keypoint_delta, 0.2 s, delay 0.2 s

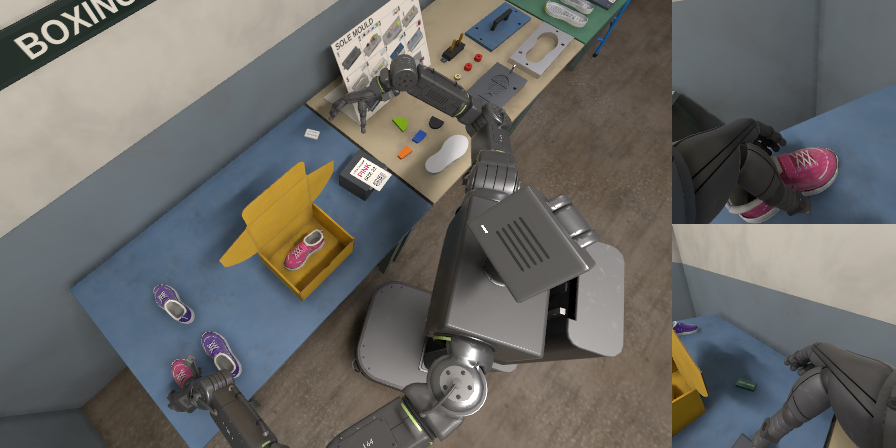R 38 829 666, -27 85 -46, -90 -5 43, 81, tips 13 -10 103, 18 89 104, 3 90 105, -11 90 102, -24 88 86. L -385 1030 -11, -26 88 40, 71 -10 69, 68, tips 12 1 105, 17 -80 106, 3 -80 106, -11 -80 102, -23 -81 89. Base. Camera 1084, 1 92 39, 100 -1 0

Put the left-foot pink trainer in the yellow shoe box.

R500500500t500500500 L500510501496501498503500504t500500500i500501500m500500500r500500500l500500500 B500500500
